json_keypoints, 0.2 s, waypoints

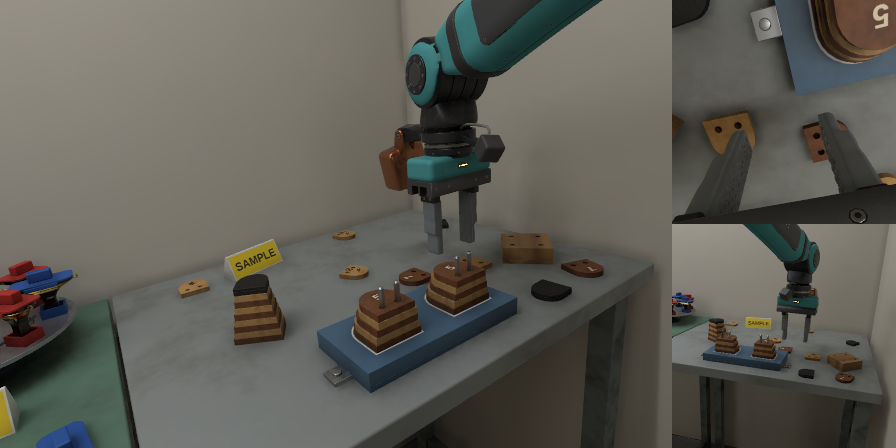R 621 131 66, 0 0 -100, -43 90 0, 52. Camera 93 328 263, 96 -7 -28, -10 -99 -11
{"arm": {"points": [621.1, 130.3, 185.8, 636.0, 98.0, 65.7, 605.4, 163.0, 65.9]}}

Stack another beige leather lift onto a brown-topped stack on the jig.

{"arm": {"points": [648.3, 90.0, 164.5, 664.0, 57.2, 44.6, 633.8, 122.4, 44.3]}}
